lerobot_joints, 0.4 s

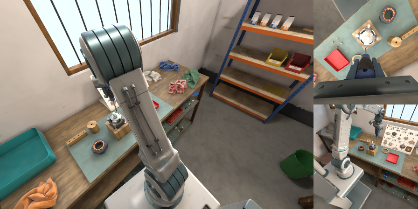R joints -7 21 -14 99 6 61 14, 551 -36 302, 0 0 -100, 40 92 0, 31. Torso joints 589. Base. Camera -15 100 781, 53 -43 -73, -63 -77 0
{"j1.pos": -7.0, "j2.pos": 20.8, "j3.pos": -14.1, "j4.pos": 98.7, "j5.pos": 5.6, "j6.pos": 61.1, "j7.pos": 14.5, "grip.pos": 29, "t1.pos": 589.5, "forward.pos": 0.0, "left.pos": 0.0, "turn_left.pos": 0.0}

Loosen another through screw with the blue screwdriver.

{"j1.pos": -13.9, "j2.pos": 21.7, "j3.pos": -23.1, "j4.pos": 98.7, "j5.pos": 9.5, "j6.pos": 61.7, "j7.pos": 60.3, "grip.pos": 0, "t1.pos": 589.5, "forward.pos": 0.1, "left.pos": 0.0, "turn_left.pos": 0.0}
